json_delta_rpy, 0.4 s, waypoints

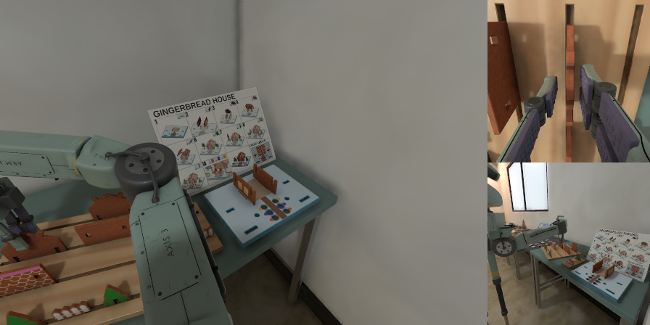R 681 408 92, 0 0 -100, 100 7 0, 25. Base. Camera 242 -20 538, 80 -19 -57, -23 -97 0

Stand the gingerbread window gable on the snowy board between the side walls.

{"arm": {"position": {"x": 0.2, "y": 0.2, "z": -5.1}, "rotation": {"roll": 0.1, "pitch": 0.0, "yaw": 0.0}}, "base": {"forward": 0.0, "left": -0.1, "turn_left": 0.0}}
